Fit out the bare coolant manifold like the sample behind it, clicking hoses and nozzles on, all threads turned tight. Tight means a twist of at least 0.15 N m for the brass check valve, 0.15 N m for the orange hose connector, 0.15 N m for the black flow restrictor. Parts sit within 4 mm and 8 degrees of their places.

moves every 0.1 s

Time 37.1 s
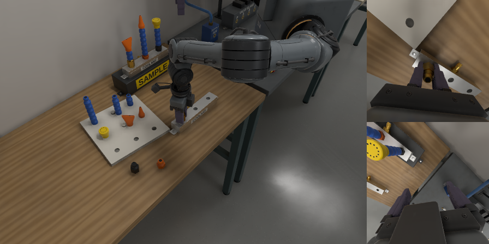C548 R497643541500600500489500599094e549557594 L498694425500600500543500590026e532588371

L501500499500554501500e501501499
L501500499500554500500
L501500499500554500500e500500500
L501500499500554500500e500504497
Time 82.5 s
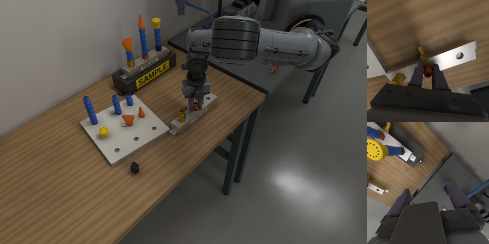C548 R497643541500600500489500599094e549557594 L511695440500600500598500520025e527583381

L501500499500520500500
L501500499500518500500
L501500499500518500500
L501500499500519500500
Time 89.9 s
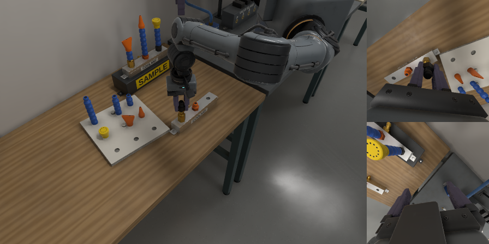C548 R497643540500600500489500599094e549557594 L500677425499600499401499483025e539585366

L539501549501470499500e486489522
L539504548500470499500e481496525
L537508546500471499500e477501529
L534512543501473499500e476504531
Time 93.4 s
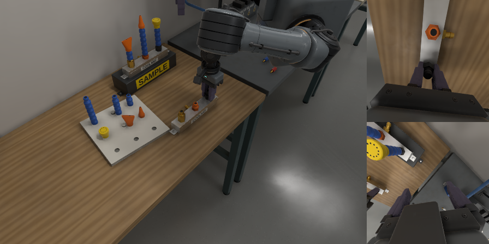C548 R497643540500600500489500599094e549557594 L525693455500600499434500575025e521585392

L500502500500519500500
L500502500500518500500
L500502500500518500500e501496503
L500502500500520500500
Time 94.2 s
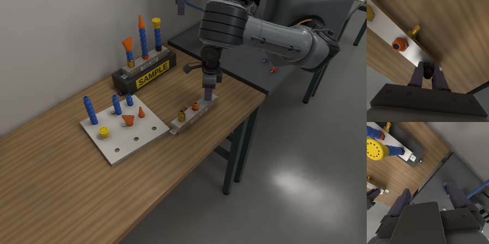C548 R497643540500600500489500599094e549557594 L525693455500600500524500597025e522582394

L500501500500553500500
L500501500500550501500
L500501500500538501500e502494504
L500501500500525500500
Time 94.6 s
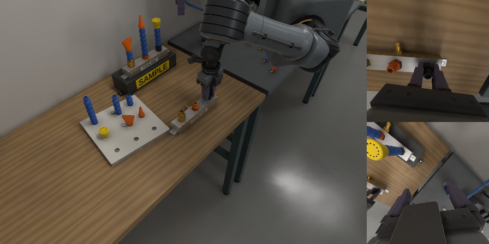C548 R497643540500600500489500599094e549557594 L525693455499600500578500563025e523579395

L500501500500519500500
L500501500500517500500
L500501500500517500500
L500501500500520501500
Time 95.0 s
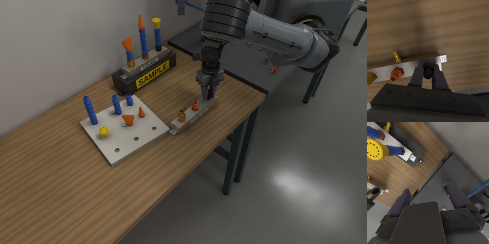C548 R497643540500600500489500599094e549557594 L525693455499600500592500540025e523579396

L500501500500533501500e502494505
L500501500500546500500
L500501500500551500500
L500501500500552501500e502494505
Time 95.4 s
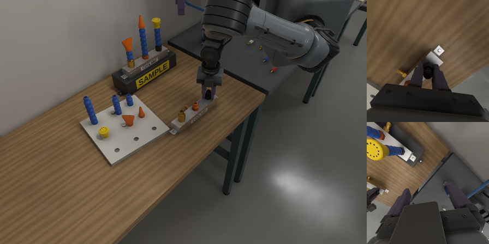C548 R497643540500600500489500599094e549557594 L525693455500600500598500482025e524576397

L500501500500552501500
L500501500500552500500
L500501500500553500500e502492507
L500501500500549501500
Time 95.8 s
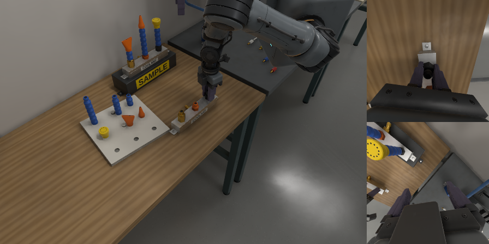C548 R497643540500600500489500599094e549557594 L525694455500600500554500416025e525573400

L500501500500529500500
L500501500500510500500
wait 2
L500501500500499500513
hold
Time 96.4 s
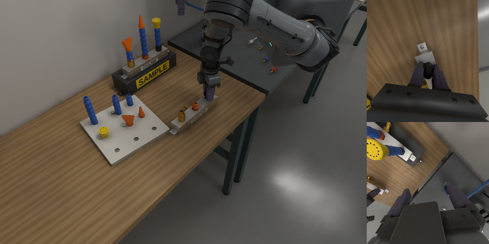C548 R497643540500600500489500599094e549557594 L525694455500600500530500405025e525572401

hold
hold
hold
hold
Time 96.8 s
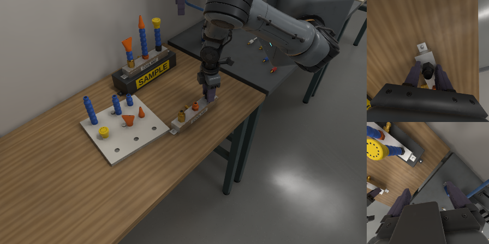C548 R497643540500600500489500599094e549557594 L525694455500600500530500405038e525572401

L500500500500496500500
L500500500500477500500
L500500500500458500500e499504495
L500500500500450500500
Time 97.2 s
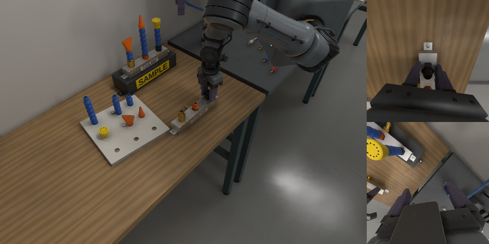C548 R497643540500600500489500599094e549557594 L525694455500600500568500427038e525574400

L500500500500448500500
L500500500500448501500e497507496
L500500500500448501500
L500500500500448500500e498505497
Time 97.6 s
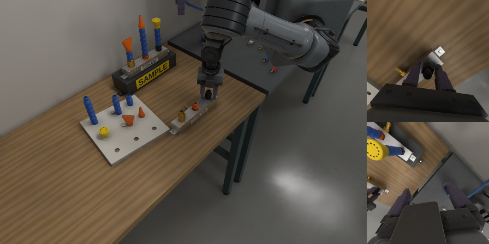C548 R497643541500600500489500599094e549557594 L525694455499600500600501499038e524577397

L499500500500448500500
L499500500500448500500
L500500500500448500500e498506496
L500500500500449500500
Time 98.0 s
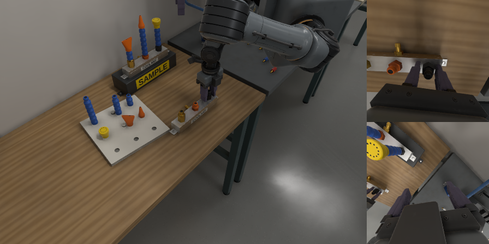C548 R497643540500600500489500599094e549557594 L524694455499600500570501571038e523580396

L501500500500449500500e498505497
L500500500500448500500
L500500500500448500500
L500500500500448500500e499505498
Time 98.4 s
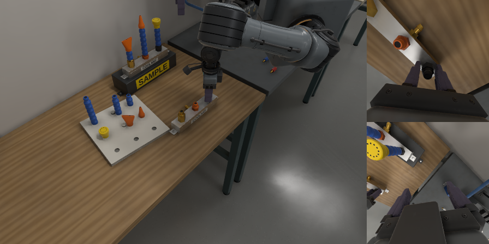C548 R497643540500600500489500599094e549557594 L525694455500600500497500600038e522583394

L500500500500448500500
L500500500500448500500
L500500500500448500500e498506498
L500500500500448500500
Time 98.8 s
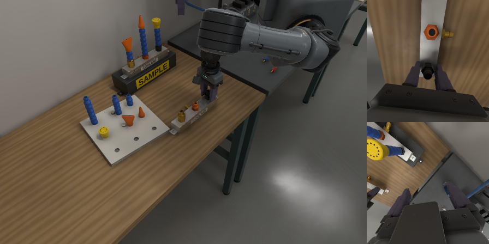C548 R497643540500600500489500599094e549557594 L524694455500600499426500567038e521585392

L500501500500448500500
L500501500500448500500e499506498
L501500500500448500500
L501499500500448500500
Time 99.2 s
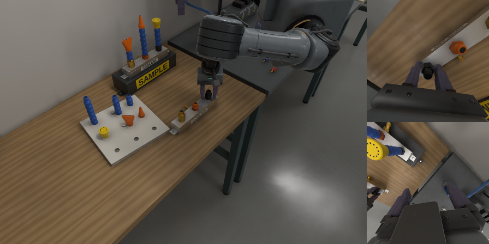C548 R497643541500600500489500599094e549557594 L525694455500600500400500493038e521588391

L500500500500448500500e499505497
L500500501500448500500
L500500500500452500476
L500500500500471500500
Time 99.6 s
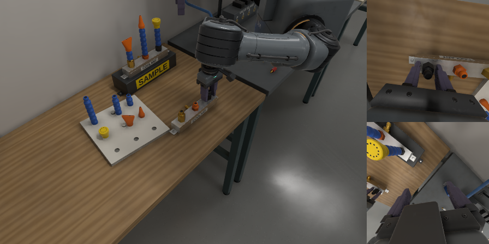C548 R497643541500600500489500599094e549557594 L525694455500600500430500428038e520591390

L500500500500490500500
hold
hold
hold
L500500500500504500500
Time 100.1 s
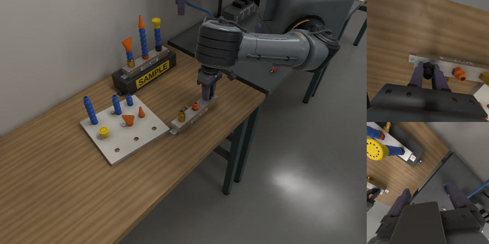C548 R497643540500600500489500599094e549557594 L525694455500600500433500426025e520592389

L500501500500523500500e501495502
L500501500500542500500
L500501500500550500500
L500501500500552500500e501493504
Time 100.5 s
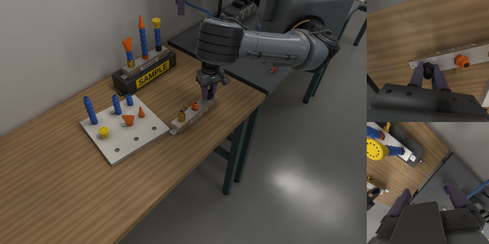C548 R497643540500600500489500599094e549557594 L525694455500600500408500461025e520590390

L500501500500552500500
L500501500500553500500
L500501500500553500500e501492505
L500501500499552500500
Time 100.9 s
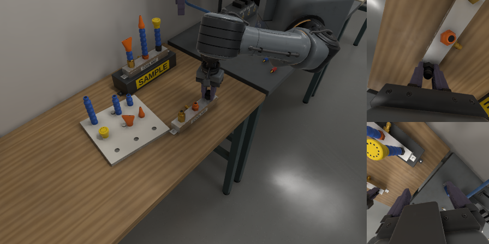C548 R497643540500600500489500599094e549557594 L525694455500600500413500549025e521586392

L500501500499552500500
L500501500500552500500
L500501500500552500500e502492505
L500501500499552500500
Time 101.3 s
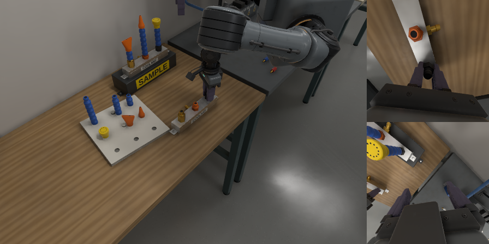C548 R497643540500600500489500599094e549557594 L525694455500600500475500597025e522583393

L500501500500552500500
L500501500500552500500e502494504
L500501500500552501500
L500501500500552501500
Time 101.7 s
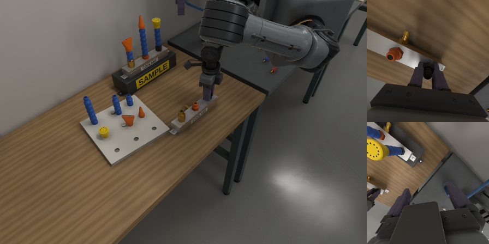C548 R497643540500600500489500599094e549557594 L525694455500600500553500585025e523581395

L500501500500552500500e502493505
L500501500500552500500
L500501500500552501500
L500501500500551501500e502494504
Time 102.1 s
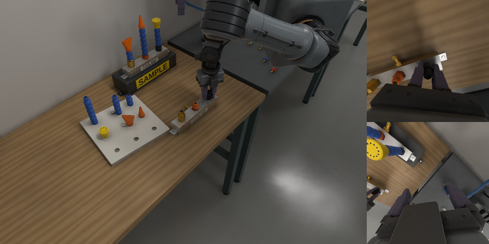C548 R497643540500600500489500599094e549557594 L525694455500600500598500521025e523578397

L500501500500552500500
L500501500500552500500
L500501500500552501500e502493505
L500501500500552500500
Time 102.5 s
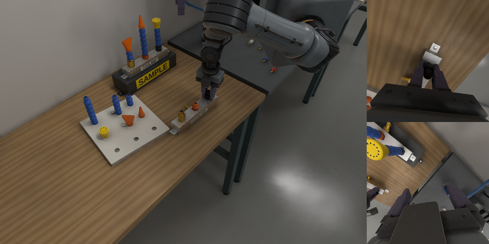C548 R497643540500600500489500599094e549557594 L525694455500600500583500444025e524575399

L500501500500552500500e502493506
L500501500500548500500
L500501500500529500500
L500501500500510500500
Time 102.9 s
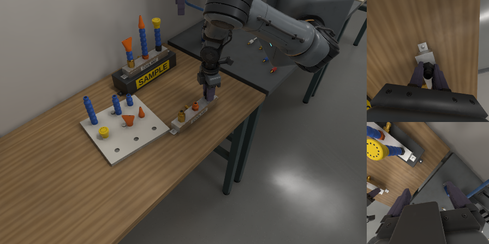C548 R497643540500600500489500599094e549557594 L525694455500600500532500405025e525573401

hold
hold
L500501500500499500513
hold
hold
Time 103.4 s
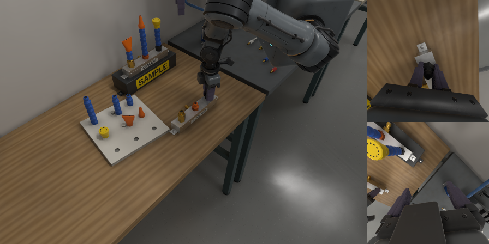C548 R497643540500600500489500599094e549557594 L525694455500600500530500405029e525573401

hold
L500500500500496500500
L500500500500477500500
L500500500501456500500e499504495
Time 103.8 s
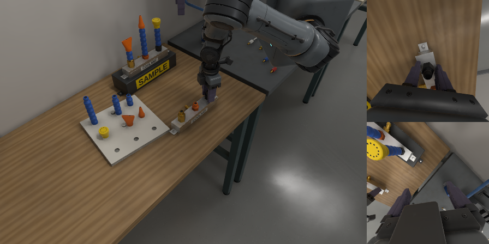C548 R497643540500600500489500599094e549557594 L525694455500600500545500411038e525574400

L499500500500447500500
L499499500500446500500
L500499501500446501500
L501500500500446500500e498506497
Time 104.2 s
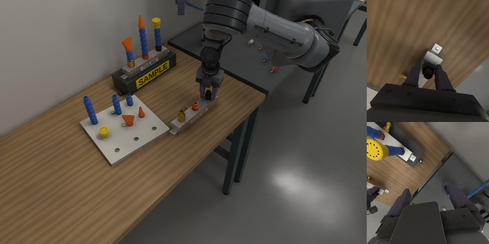C548 R497643540500600500489500599094e549557594 L525694455499600500596501473038e524576398

L500501500500446500500
L499500500500446500500
L500500500500446500500e498506496
L500500500500446500500
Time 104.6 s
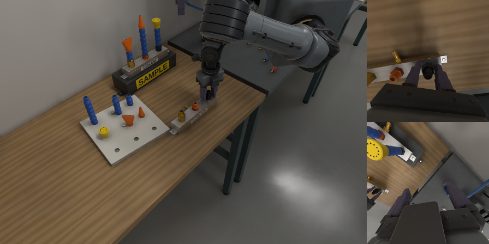C548 R497643540500600500489500599094e549557594 L524694455499600500590500544038e523579396

L500500500500446500500
L500500500500446500500e498506498
L500500499500446500500
L500500500500446500500
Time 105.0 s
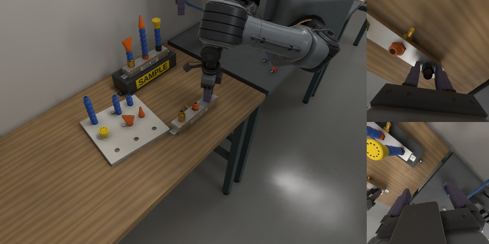C548 R497643541500600500489500599094e549557594 L524694455499600500517500599038e522582394

L500500500500446500500e499505499
L500500500500446500500
L501500500500446500500
L501500500500446500500e498507498
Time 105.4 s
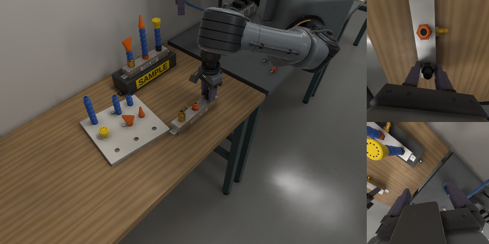C548 R497643540500600500489500599094e549557594 L525694455500600500438500579038e521586392

L500501500500446500500
L499500500500450500476
L500500500500470500500
L500500500500490500500
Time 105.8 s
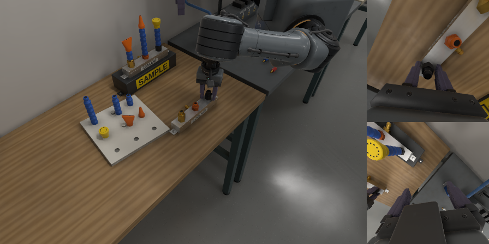C548 R497643540500600500489500599094e549557594 L525694455500600500403500522038e521589391

hold
hold
hold
L500500500500504500500e501496502
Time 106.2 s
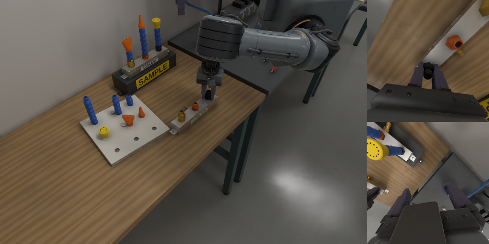C548 R497643540500600500489500599094e549557594 L525694455500600500402500521025e521589391

L500500500500523500500e501494504
L500500500500544500500
L500500500500553500500
L500500500500554500500e502492505
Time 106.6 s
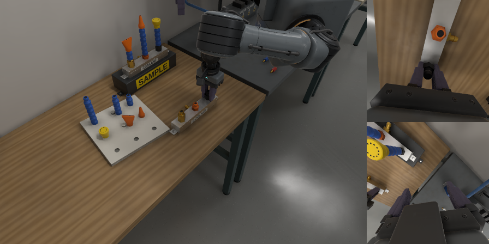C548 R497643540500600500489500599094e549557594 L525694455500600500422500562025e521586392

L500500500500554500500
L500500500500554500500
L500500500499554500500e501493505
L500500500500554500500
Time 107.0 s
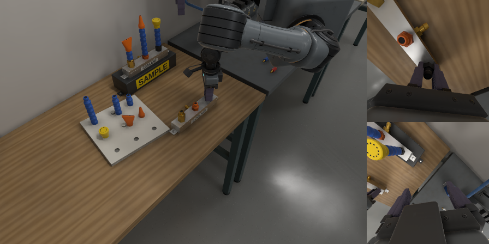C548 R497643540500600500489500599094e549557594 L525694455500600500504500600025e522583394

L500500500500554500500e503490505
L500500500500554501500
L500500500500554501500
L500500500500554501500
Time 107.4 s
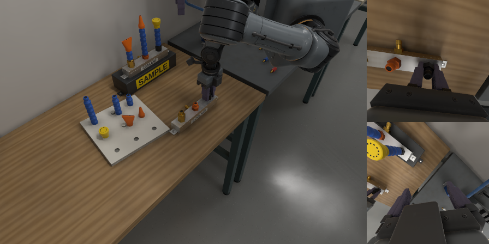C548 R497643541500600500489500599094e549557594 L525694455500600500577500564025e523580395

L500500500500554500500e502492505
L500500500500554501500
L500500500500554501500
L500500500500554500500e503493506
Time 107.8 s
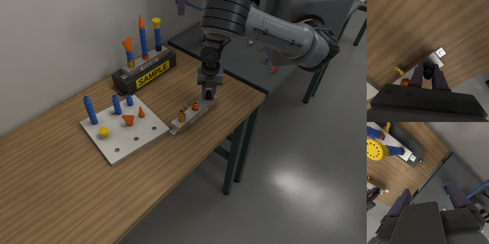C548 R497643540500600500489500599094e549557594 L525694455500600500599500486025e523577397

L500500500500554500500
L500500500500555501500
L500500500500554500500e503492506
L500500500500550500500
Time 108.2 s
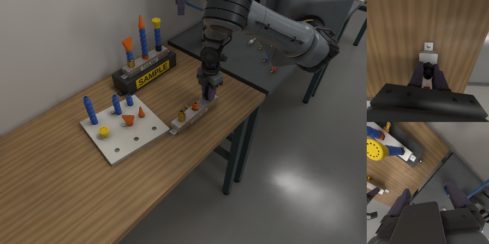C548 R497643540500600500489500599094e549557594 L525694455500600500556500417025e525574400

L500500500500531501500
L500500500500511500500
hold
hold
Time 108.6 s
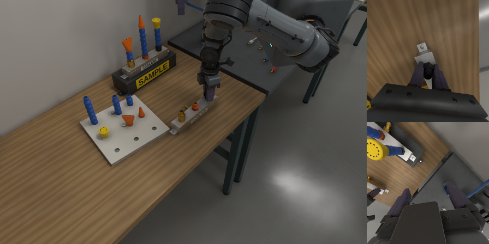C548 R497643540500600500489500599094e549557594 L525694455500600500530500405025e525573401

L500500500500500500513
hold
hold
hold
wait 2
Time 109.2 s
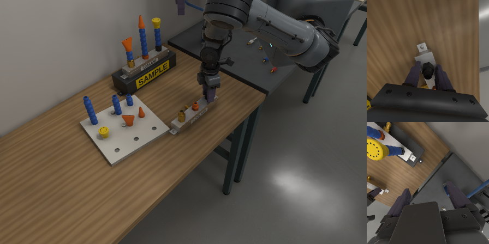C548 R497643540500600500489500599094e549557594 L525694455500600500530500405038e525573401

L500500500500496500500
L500500500500476500500
L500500500500456500500e498505496
L500500500500448500500
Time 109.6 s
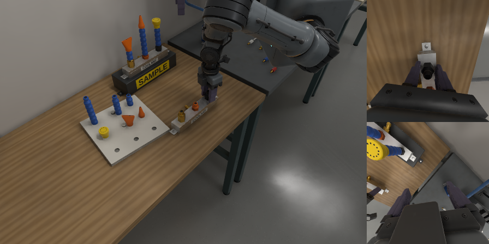C548 R497643540500600500489500599094e549557594 L525694455500600500562500421038e525574400

L499500500500446501500
L499500500500446501500e498506496
L500500500500446500500
L500500500500446500500e498506496
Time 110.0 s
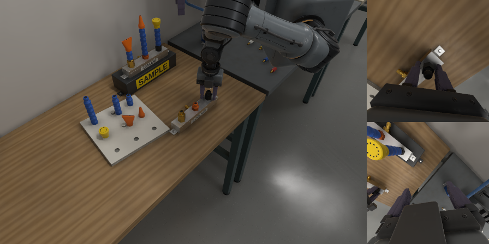C548 R497643540500600500489500599094e549557594 L524694455499600500600501493038e524577397

L500500500500446500500
L500500500500446500500e497507496
L500500500500446500500
L500501500500446500500e498506497
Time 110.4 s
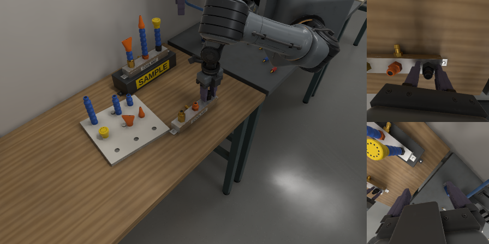C548 R497643540500600500489500599094e549557594 L524694455499600500572501569038e522580395

L501501500500446500500
L500500500500446500500
L500500500500446500500e498505497
L500500500500446500500
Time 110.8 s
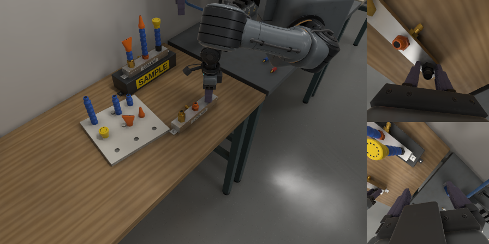C548 R497643540500600500489500599094e549557594 L525694455500600500497500600038e522583394

L500500500500446500500
L500500500500445500500e499506498
L500500500500446500500
L500500500500446500500
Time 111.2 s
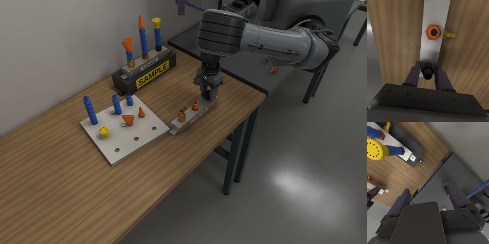C548 R497643540500600500489500599094e549557594 L524694455500600500423500564038e521586392

L500500500500450500476e499506498
L500500500499469500500
hold
L500500500500499500500
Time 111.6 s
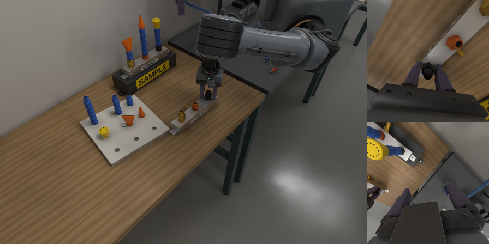C548 R497643541500600500489500599094e549557594 L525694455500600499402500521038e520588392

hold
hold
L500500500
hold
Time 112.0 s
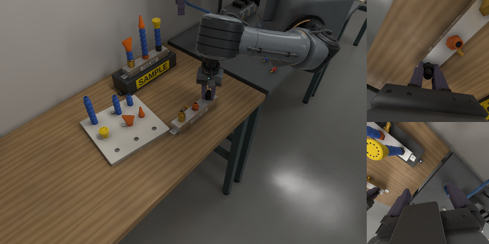C548 R497643541500600500489500599094e549557594 L525694455500600499402500521025e520588392

L500500500500504500500
L500500500500523500500
L500500500500544500500
L500500500500552500500e502491504
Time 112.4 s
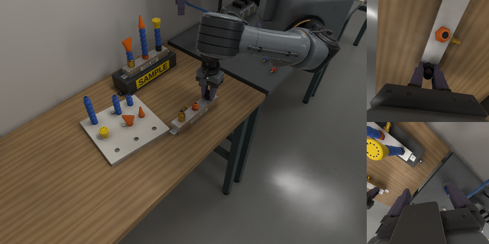C548 R497643540500600500489500599094e549557594 L525694455500600499416500554025e521587392

L500500500500553500500
L500500500500554500500
L500500500500555500500e502493504
L500500500500554500500
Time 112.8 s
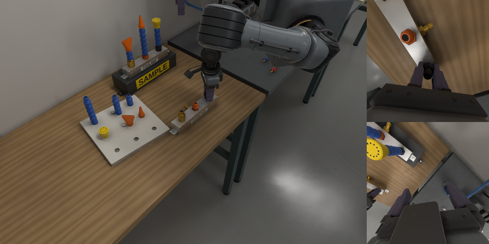C548 R497643540500600500489500599094e549557594 L525694455499600499493500600025e521584394

L500500500500554500500
L500500500500555500500e502492504
L500500500500554500500
L500500500500554500500
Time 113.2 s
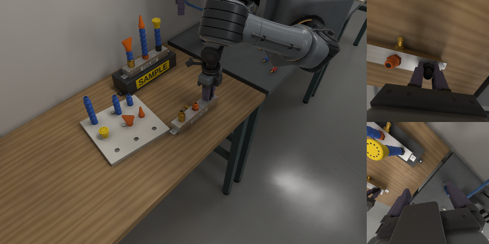C548 R497643540500600500489500599094e549557594 L525694455499600500562500578025e522581395

L500500500500554500500e503492505
L500500500500554500500
L500500500500554500500
L500500500500554500500
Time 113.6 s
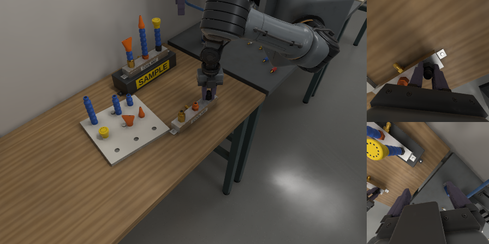C548 R497643540500600500489500599094e549557594 L525695455500600501600500496025e523578397

L500500500500554500500e503490507
L500500500500554500500
L500500500500552501500
L500500500500539501500
